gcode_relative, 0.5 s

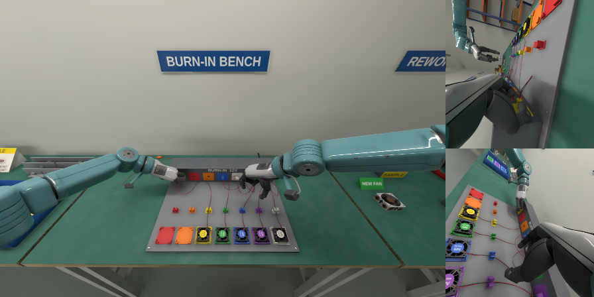R 494 -102 99, 2 3 -100, 58 82 3, 34, tips 15 13 124, 15 80 125, 6 44 74. L 614 185 28, 52 -29 -81, 33 94 -12, 0, tips 24 -39 103, 18 -58 109, 7 -45 63. Base. Head 0 37. Camera 172 0 519, 80 0 -60, 0 -100 0

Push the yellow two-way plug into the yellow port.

T1 G91 G1 X0.0 Y0.0 Z0.0 A0.0 B0.0 C0.0 S33.6
T2 G91 G1 X-11.4 Y-1.7 Z-1.5 A0.1 B-0.2 C7.2 S0.6
T2 M100 (thumb) 1.8 11.6 6.5
T2 M100 (index) -4.3 -14.9 11.6
M100 (base) 0.3 0.1 0.0
